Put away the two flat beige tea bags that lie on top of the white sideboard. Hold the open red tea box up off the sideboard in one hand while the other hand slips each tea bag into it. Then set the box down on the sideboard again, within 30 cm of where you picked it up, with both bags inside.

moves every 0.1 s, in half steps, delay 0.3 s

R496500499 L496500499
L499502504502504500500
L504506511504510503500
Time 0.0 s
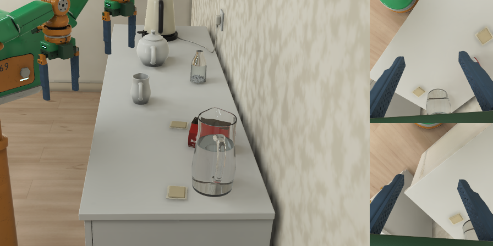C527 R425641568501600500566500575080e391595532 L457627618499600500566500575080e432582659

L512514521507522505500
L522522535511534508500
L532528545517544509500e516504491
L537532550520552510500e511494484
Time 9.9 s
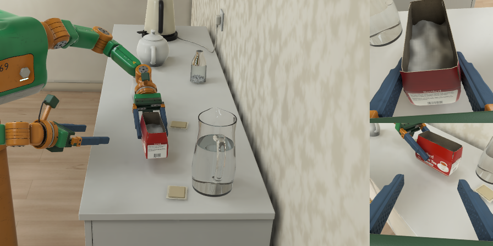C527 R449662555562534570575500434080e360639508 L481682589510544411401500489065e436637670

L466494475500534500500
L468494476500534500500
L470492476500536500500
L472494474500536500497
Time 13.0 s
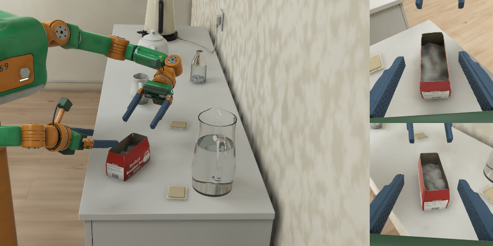C527 R455670561555540574580500440080e371641513 L474668588459545420411500545080e451636656

R501508506498498502500 L513502494503470496500
L508504489503474496500e499420518
L509508487502474498500e509394496
L520512500505464497500
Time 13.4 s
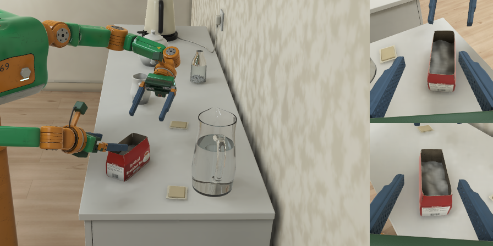C527 R459674565550544575583500444080e378641517 L478667590476547415404500528080e448628663

L523518508507460497500
L522514512506460499500
L517512516506460501500
L517512519504460501500
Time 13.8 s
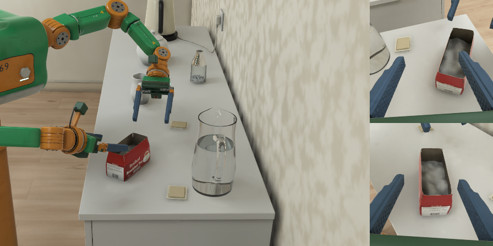C527 R459674565550543575583500444080e378641517 L482670588498550413400501503080e448610663

L518512524504460499500
L519514528506460501500
L519514530506464503500
L514512531506468501500
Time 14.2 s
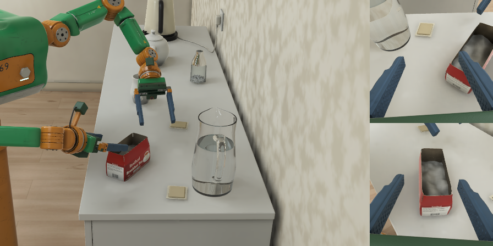C527 R459674565550544575583500444080e378641517 L487673592523553418404500473080e444606666

L510510531504472501500
L508510530504474503500
L506510530504474503500
L506510530504474503500
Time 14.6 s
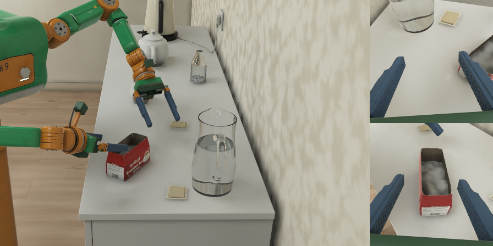C527 R459674565550544575583500444080e378641517 L491675598541556428413500450080e438609671

L510510532502474502500
L512512543501468504500
L514514554503462505500
L515514560503460505500
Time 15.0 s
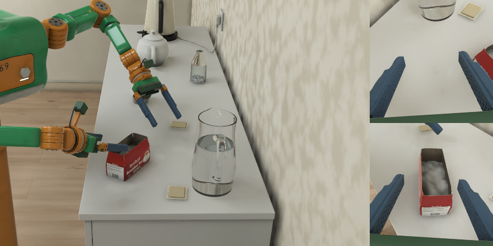C527 R459674565550544575583500444080e378641517 L494678605553558439424500434080e431618676

L516512566503462505500
L515512570503462505500
L514514576503460505500
L515512580503460505500e481520502
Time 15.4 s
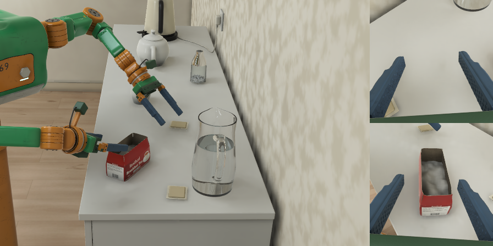C527 R459674565550544575583500444080e378641517 L498681618566562457446499416080e425624678

L513512582503462505500
L510510575503466505500
L508508565504472503500
L505506546502480500500
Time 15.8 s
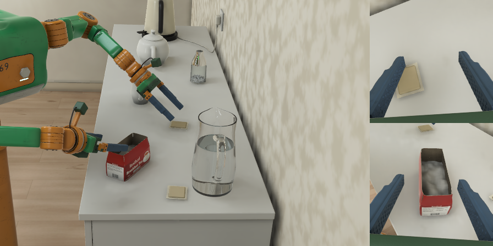C527 R459674565550544575583500444080e378642517 L502684635573565479473499404080e421627679

L503502527502488500500
L500500512500494500500
L498498502500498500500
hold
